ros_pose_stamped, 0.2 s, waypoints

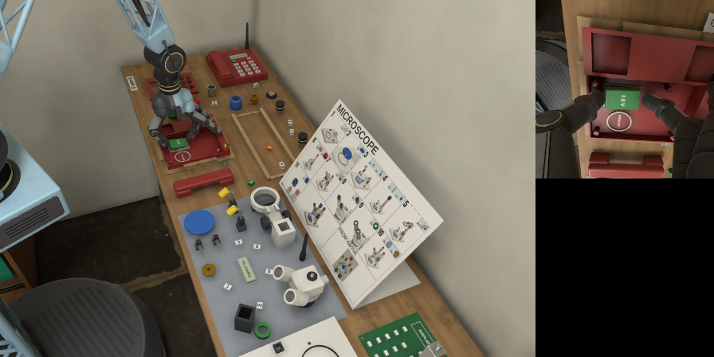R 578 68 41, 2 -1 -100, 94 -33 2, 53, tips 0 -41 176, 30 115 165, 0 35 178, -30 118 163. Base. Camera 21 -802 933, 51 46 -72, 70 -71 5
pose: {position: {x: 0.5776, y: 0.0679, z: 0.0413}, orientation: {x: 0.816, y: 0.577, z: 0.007, w: 0.009}}
gripper: {position: 0.0527}
thumb: {thumb_x: 0.0000, thumb_y: -0.0406, thumb_z: 0.1760}
index: {index_x: 0.0303, index_y: 0.1149, index_z: 0.1646}
middle: {middle_x: 0.0000, middle_y: 0.0354, middle_z: 0.1783}
ring: {ring_x: -0.0303, ring_y: 0.1178, ring_z: 0.1627}
base: {forward: 0.0000, left: 0.0000, turn_left: 0.000}

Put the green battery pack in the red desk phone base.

pose: {position: {x: 0.5774, y: 0.0670, z: 0.0607}, orientation: {x: 0.817, y: 0.577, z: 0.005, w: 0.004}}
gripper: {position: 0.0593}
thumb: {thumb_x: 0.0000, thumb_y: -0.0435, thumb_z: 0.1760}
index: {index_x: 0.0303, index_y: 0.1162, index_z: 0.1637}
middle: {middle_x: 0.0000, middle_y: 0.0400, middle_z: 0.1783}
ring: {ring_x: -0.0303, ring_y: 0.1166, ring_z: 0.1629}
